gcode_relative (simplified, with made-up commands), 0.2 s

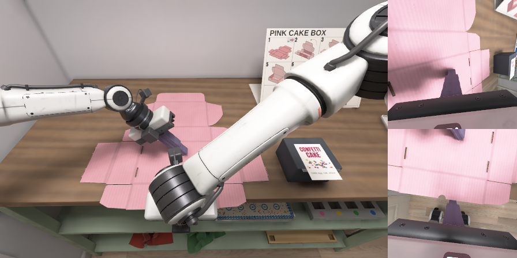R 313 23 855, 22 0 -98, 1 -100 0, 0. L 503 35 877, 2 -58 -81, 1 -81 58, 0. Base. Head 0 46. Camera 149 0 1342, 70 0 -72, 0 -100 0

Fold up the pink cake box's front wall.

T1 G91 G1 X3.4 Y0.0 Z12.1 A0.1 B-2.6 C0.1 S0.0
T2 G91 G1 X0.0 Y0.0 Z0.0 A0.0 B0.0 C0.0 S0.1
